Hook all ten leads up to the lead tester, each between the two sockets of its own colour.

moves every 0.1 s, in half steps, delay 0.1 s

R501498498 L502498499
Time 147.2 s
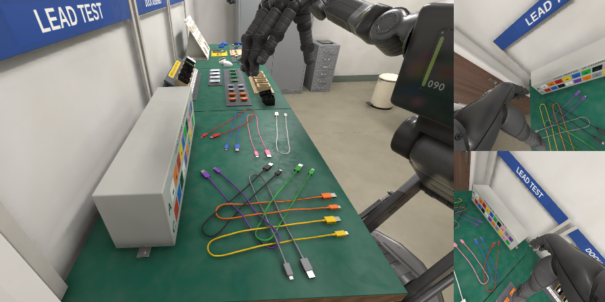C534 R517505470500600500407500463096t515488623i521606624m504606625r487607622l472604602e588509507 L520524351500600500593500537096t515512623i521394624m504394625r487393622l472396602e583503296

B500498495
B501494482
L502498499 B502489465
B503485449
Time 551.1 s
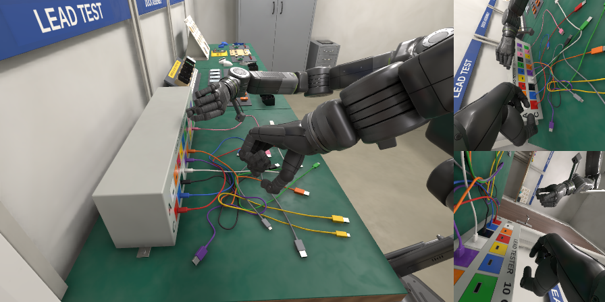C534 R473563382411516457540478411010t517529607i517565608m506543574r490540566l479540560e576569451 L512570327453586479544502410005t518468607i518439607m506456575r490460566l479461560e574477264

R493466485490494522500e486532460 L522518462505460494500e484528469
R497478490494496514500e489520472 L521518465503460497500e482532470
R501486496496498507500 L521518465503460497500e481536472
L521518465503460497500e482538474
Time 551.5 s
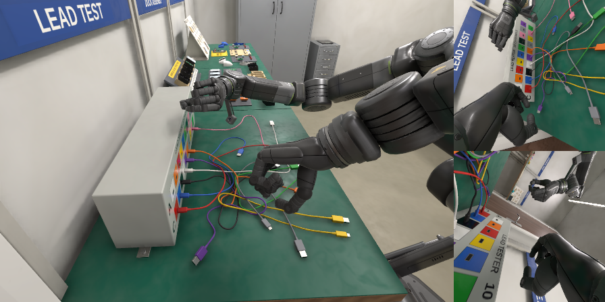C534 R472556380412499452547478415010t517529607i517565608m506543574r490540566l479540560e574576443 L516574319465589470567501426005t518468607i518439607m506456575r490460566l479461560e572482258

R501496498 L518518463503460497500e482538476
L518518463503460497500e481540479
L517518466503460497500e481540479
L515518466503460497500e480542483
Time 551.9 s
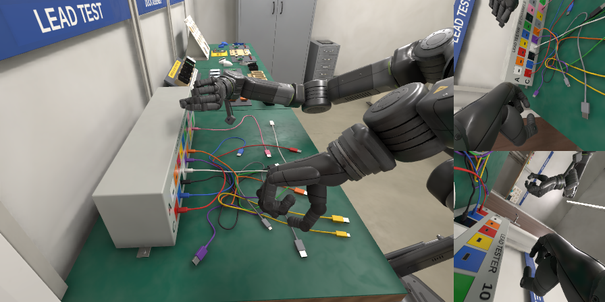C534 R472556380413498452548477415010t517529607i517565608m506543574r490540566l479540560e574576442 L520579312476590464585501447005t518468607i518439607m506456575r490460566l479461560e569489252

L511518467501460498500e481540491
L506516471501462498500
L503518474502460499500
L497516478500460500500
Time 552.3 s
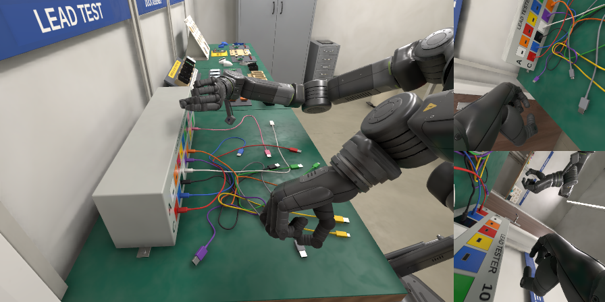C534 R472556379413498452548477415010t517529607i517565608m506543574r490540566l479540560e574577442 L522582306487591461595500469005t518468607i518439607m506456575r490460566l479461560e565497250

L494516481500460500500
L492516481500462500500
L492516481500460500500
L492516481498460501500e482512531
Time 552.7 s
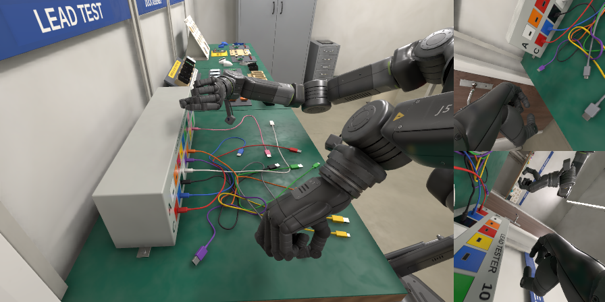C534 R472556379412498452548477415010t517529607i517565608m506543574r490540566l479540560e574576442 L522586301500591460600500499005t518468607i518439607m506456575r490460566l479461560e562500254

L490514482498460501500
L490514482500460500500
L492516481500460500500
L492516481500462500500
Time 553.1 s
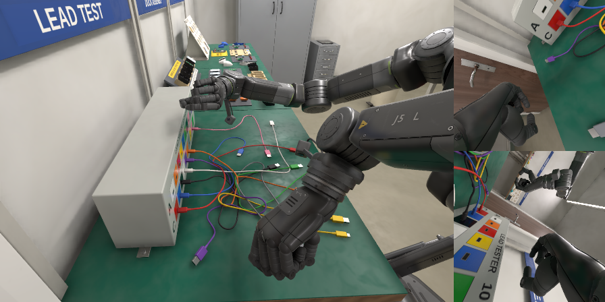C534 R472556380412498452548477415010t517529607i517565608m506543574r490540566l479540560e574576442 L520590298511591461596500527005t518468607i518439607m506456575r490460566l479461560e559503258

L493514483500464500500
L493512485500468500500
L495508489500476500500
L497506490501484502500
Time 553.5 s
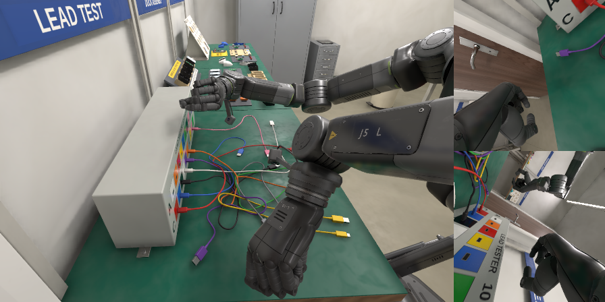C534 R471556379412498452548477415010t517529607i517565608m506543574r490540566l479540560e574576442 L519593295521591465587500550005t518468607i518439607m506456575r490460566l479461560e556507261

hold
hold
L502498499500500500500
hold
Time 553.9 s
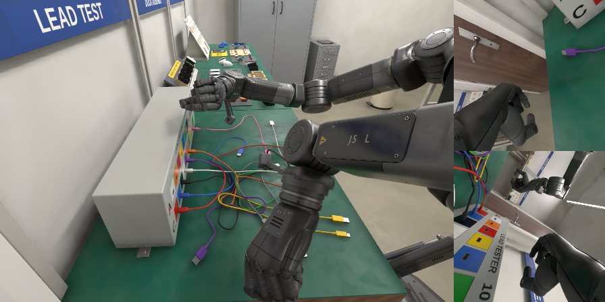C534 R472556379413498452548477415010t517529607i517565608m506543574r490540566l479540560e574576442 L518594294523591467583500556005t518468607i518439607m506456575r490460566l479461560e556509261

hold
hold
L501498498 B500498500
B500491500
B500478499
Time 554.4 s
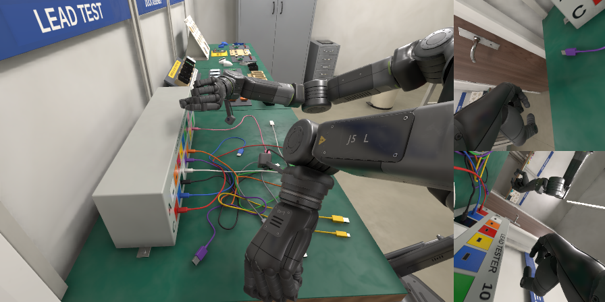C534 R471556380412498452548478415010t517529607i517565608m506543574r490540566l479540560e574576443 L518594294523591467583500556005t518468607i518439607m506456575r490460566l479461560e556509262

B499465499
B499454498
B499448498
B500445498
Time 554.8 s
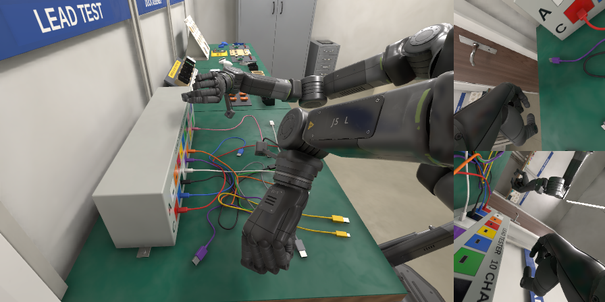C534 R471556393412498452547478415010t517529607i517565608m506544574r490540566l479540560e574576456 L517594308523591467583500556005t518468607i518439607m506456575r490460566l479461560e555509276

B500447498
B499453498
L503498495500500500500 B499461499
B500472499
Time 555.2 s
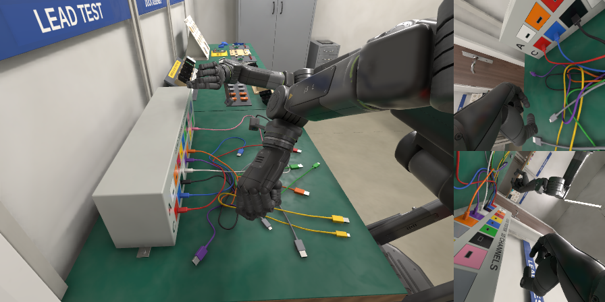C534 R470556418412498453547477415010t517529607i517565608m506544574r490540566l479540560e573576479 L516594332523591466583500555005t518468607i518439607m506456575r490460566l479461560e554509298

L502498493 B500485499
hold
hold
hold
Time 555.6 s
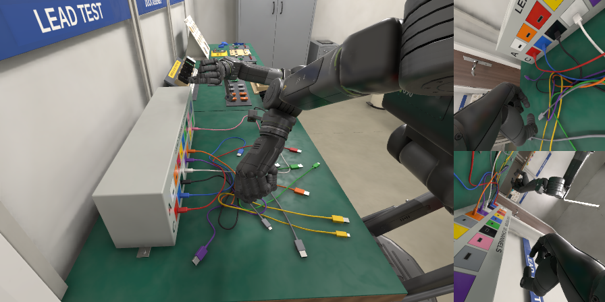C534 R470556426412498453547477414010t517529607i517565608m506543574r490540566l479540560e573576487 L516594340523591466583500555005t518468607i518439607m506456575r490460566l479461560e553509306

hold
hold
hold
hold
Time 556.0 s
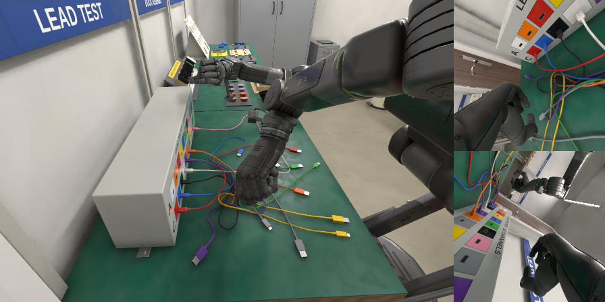C534 R471556425412498453547477414010t517529607i517565608m506544574r490540566l479540560e573576487 L516594339523591466583500555005t518468607i518439607m506456575r490460566l479461560e553509306

hold
hold
hold
L502502499
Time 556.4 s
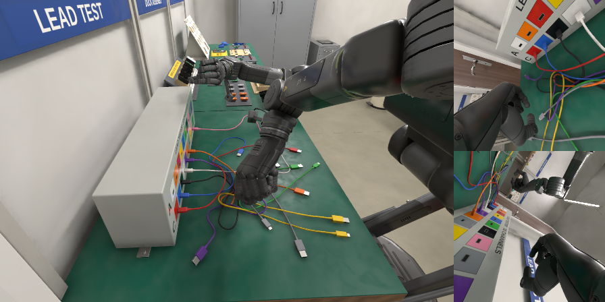C534 R471556425412498453547477414010t517529607i517565608m506544574r490540566l479540560e573576487 L516594339523591466583500555005t518468607i518439607m506456575r490460566l479461560e553509306

L503520497495502504500
L506538494491502505500
L508546493491502505500
L505540494494502506500e488536510
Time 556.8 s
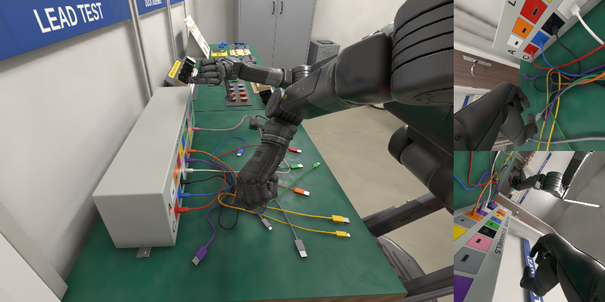C534 R471556425412498453547477414010t517529607i517565608m506544574r490540566l479540560e573576487 L516599339521590462584504554005t518468607i518439607m506456575r490460566l479461560e552511308

L503530497e490538503
L503524497e493534498
L501518498498500501500e496524499
L501516498
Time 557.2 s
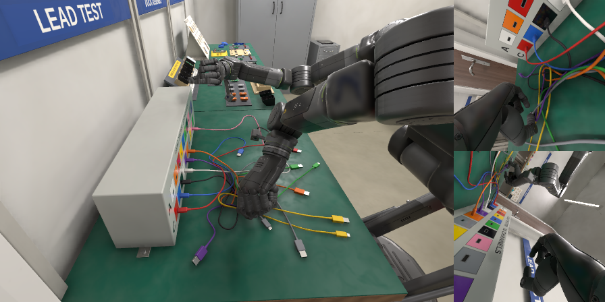C534 R470556425412498453547477414010t517529607i517565608m506544574r490540566l479540560e573576487 L517605338518590460584507554005t518468607i518439607m506456575r490460566l479461560e550518309

L502508499
hold
hold
L505498494t500503500i499498500
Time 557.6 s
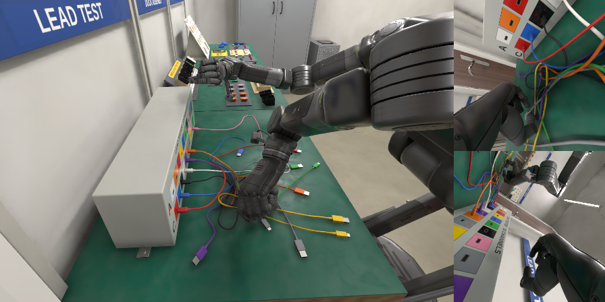C534 R471556425412498453547477414010t517529607i517565608m506544574r490540566l479540560e573576487 L517607338518589459584507554005t517467606i518439607m506456575r490460566l479461560e550520309

L508496491t501503501
L510498486
L512500484
L510502486
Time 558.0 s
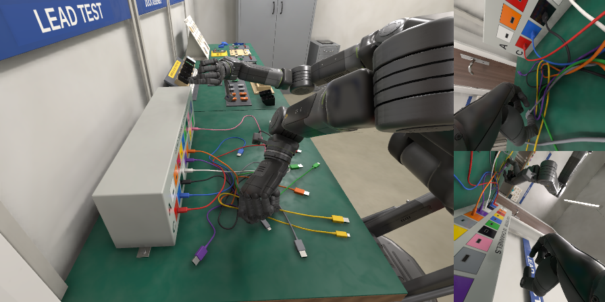C534 R470556425412498453547477414010t517529607i517565608m506544574r490540566l479540560e573576487 L518607337518589459584507554009t518470607i518437607m506456575r490460566l479461560e550519308

L506504492
L502504499t499500500
L497504505
L496504507
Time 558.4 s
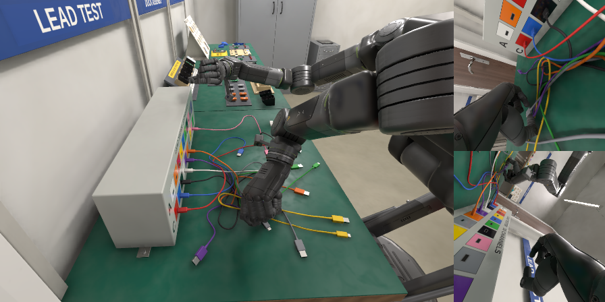C534 R471556426412498453547477414010t517529607i517565608m506544574r490540566l479540560e573576487 L518607336518590459584507554008t517470606i518437607m506456575r490460566l479461560e550520307

L495502510
L493500511
L495500510t504500500
hold
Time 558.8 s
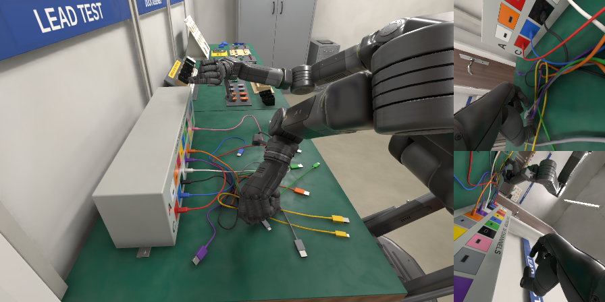C534 R471556425412498453547478414010t517529607i517565608m506544574r490540566l479540560e573576487 L517607338518589459584507554008t514470606i518437607m506456575r490460566l479461560e550521308

Lt505500501
L499500502t505501501
Lt506501501
L499500502
Lt506501501
hold
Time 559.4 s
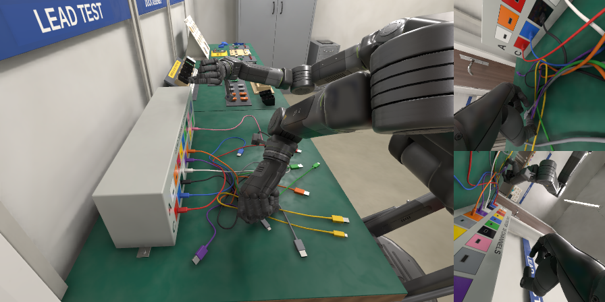C534 R471556425412498453547478414010t517529607i517565608m506544574r490540566l479540560e573576487 L517607338518589459584507553008t516469606i518437607m506456575r490460566l479461560e550521309

Lt506501501
L499500502t503496501i501505501
L497498505t502495500
Lt501495500i500505500
Li501506500
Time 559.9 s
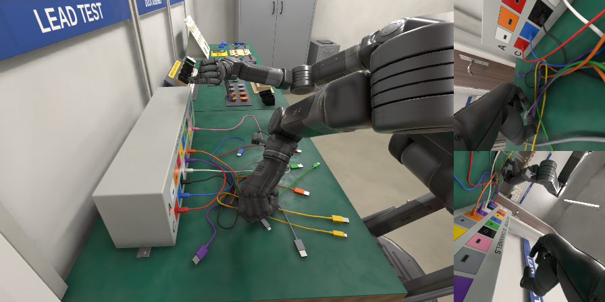C534 R471556425412498453547477414010t517529607i517565608m506544574r490540566l479540560e573576487 L517607338518589459584507553003t516467607i519441608m506456575r490460566l479461560e550521309

Li500506500
Lt502497500i501506500
L501498496t502497500i501506499
Lt502501499i501505498
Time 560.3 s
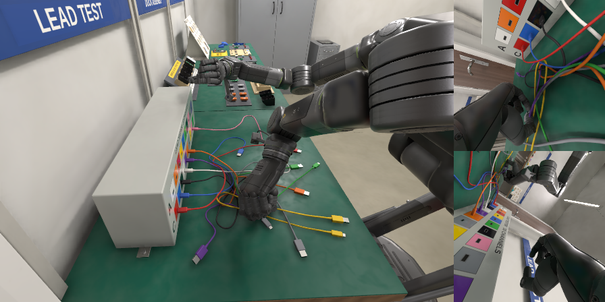C534 R471556425412498453547477414010t517529607i517565608m506544574r490540566l479540560e573576487 L517607339518589459584507553000t516465607i519447609m506456574r490460566l479461560e550521309

L502500493t502499499i500502499
Lt501495498i500503498m500500499r500500499l500500499
L505500494t502492497i501505497m500500497r500500497l500500497
L504500493t502490496i502507496l501500497
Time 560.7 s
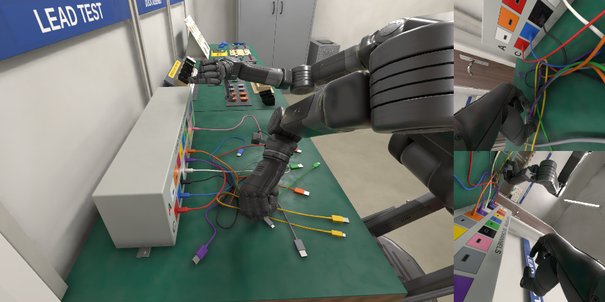C534 R471556425412498453547477414010t517529607i517565608m506544574r490540566l479540560e573576487 L517607338518590459584507553000t517465606i520451607m506456574r490460566l479461559e550520309

Lm500500497r500500497
Lt501491496m500500497r500500497l501499498
Lm500500497r500500497l500500498
L503500495m500500497r500500497l500500498
L503496495m500500497r500500497l500500498
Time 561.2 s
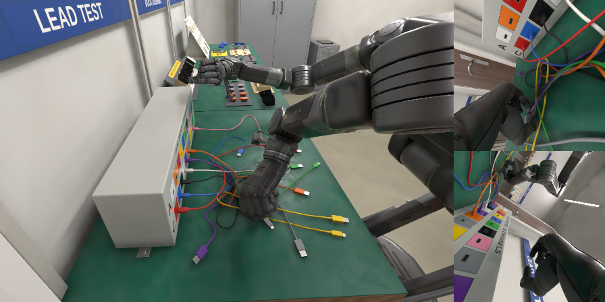C534 R471556425412498453547477414010t517529607i517565608m506544574r490540566l479540560e573576487 L517607338518590459584507554000t517464606i519451607m506456569r490460561l479460555e550520308

L503490495m500500497l500499498
L503484497t501491496m500500497r500499498l500499498
L502480499i502507495m500500497l500499498
L502478501t501490496r500499498
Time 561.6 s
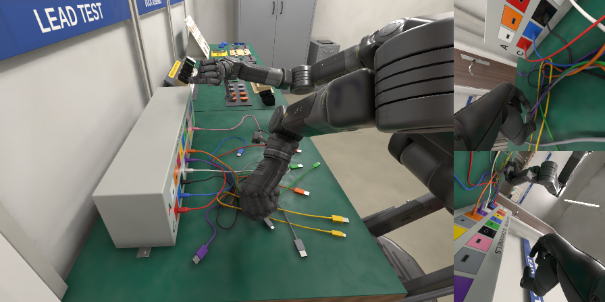C534 R470556425412498453547477414010t517529607i517565608m506544574r490540566l479540560e573576487 L517605337518589459584507554000t517464607i519451608m506456565r490460558l479459553e550519308

L502476499i502508495m500499498r499499499l500499499e503480503
L502478499l500499499e504482499
Lr500498499e502490499
hold
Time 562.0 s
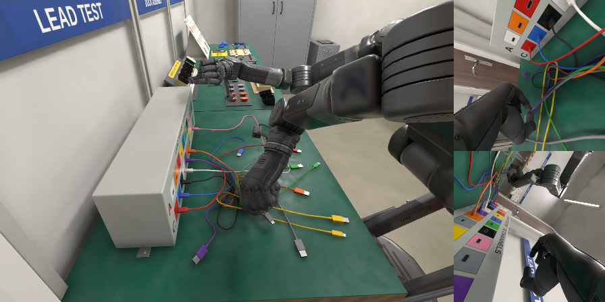C534 R471556425412498453547477414010t517529607i517565608m506544574r490540566l479540560e573576487 L517601338518590459584507554000t517463607i519450608m506455563r490459557l478458551e551516307

hold
hold
hold
L500490500502508499500t501489494i502510493
L499484504504518499500t502484490i503514489
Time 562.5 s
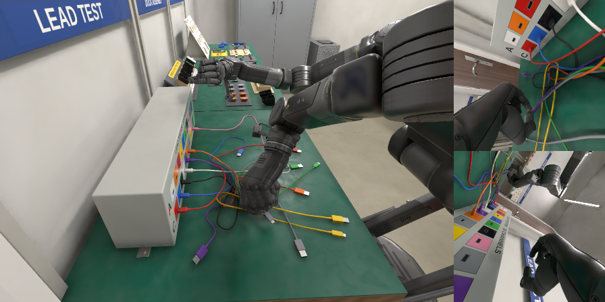C534 R470556425412498453547477414010t517529607i517565608m506544574r490540566l479540560e573576487 L517601338518589459584507554000t517463607i519450608m506455563r490457556l478458551e551516307

L498474507505528496500t503483490i504515489
L500472508505534496500i503515488
L498468509505538496500
L498470509505538496500
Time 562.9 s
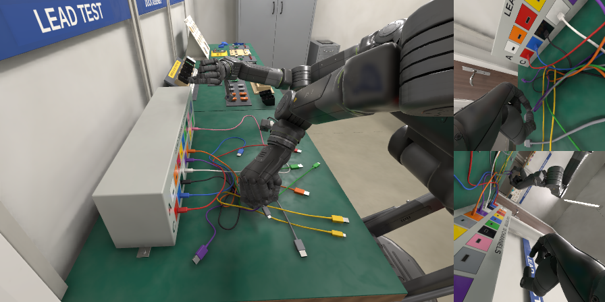C534 R471556425412498453547477414010t517529607i517565608m506544574r490540566l479540560e573576487 L517597339513590459592504539000t517463607i519451608m506455563r490457556l478458551e553512304

L497470509505538494500e519472473
L497474511503538497500
L497476511502538499500
L499484511502538499500
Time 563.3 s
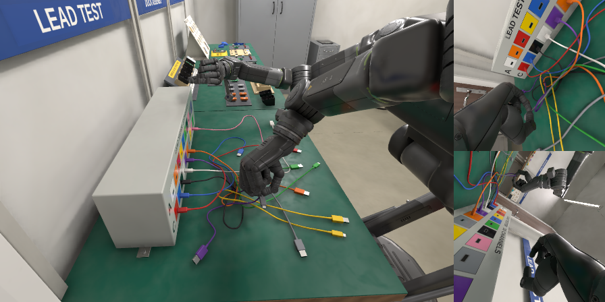C534 R471555425412498453547478414010t517529607i517565608m506544574r490540566l479540560e573576487 L515592341505591459599501513000t517463607i520451608m506455563r490457556l478458551e557507298

L497484511502538499500
L495486512502538499500
L498486513500538500500e516490476
L497486511500536500500e515490481
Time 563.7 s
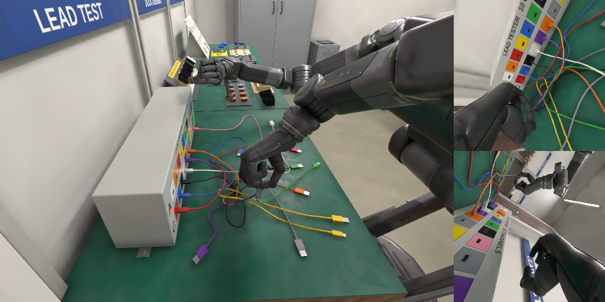C534 R470556425412498453547477414010t517529607i517565608m506544574r490540566l479540560e573576487 L514589344494591460599500487000t517463607i520451608m506455563r490457556l478458551e560505293

L500490506500524500500
L501494502
hold
hold
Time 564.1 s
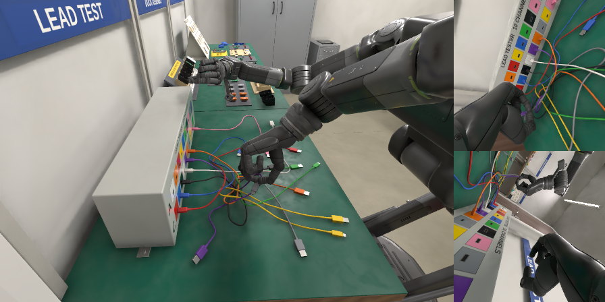C534 R471556425412498453547478414010t517529607i517565608m506544574r490540566l479540560e573576487 L513587346487591461595500470000t517463607i520451608m506455563r490457556l478458551e562504290

hold
L499494504500514500500
L498490509500530500500
L497486511500538500500
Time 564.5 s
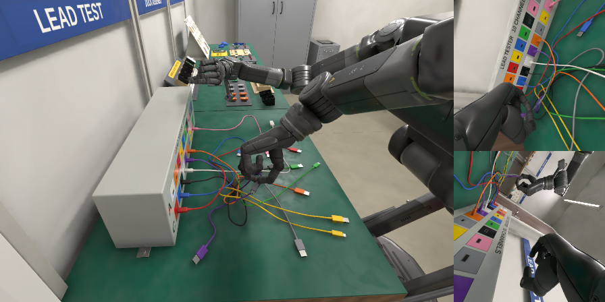C534 R470556425412498453547477414010t517529607i517565608m506544574r490540566l479540560e573576487 L513587346485591462594500465000t517463607i520451608m506455563r490457556l478458551e562504289

L498486513502538499500
L496488514502538499500e515518466
L496488514502540499500
L496492514500538500500
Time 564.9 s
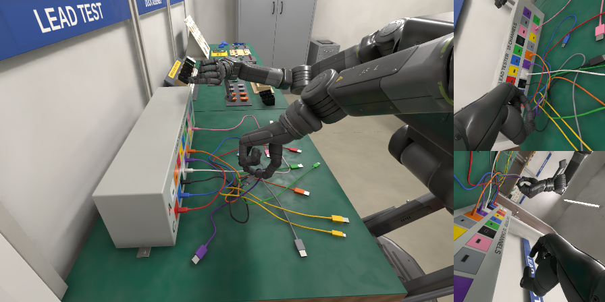C534 R471556425412498453547477414010t517529607i517565608m506544574r490540566l479540560e573576487 L511585349476591467581500441000t517463607i520451608m506455563r490457556l478458551e565504284

L494490516501538502500
L496494516501538502500
L494494516502538499500e507502489
L494494516502538499500e505510488
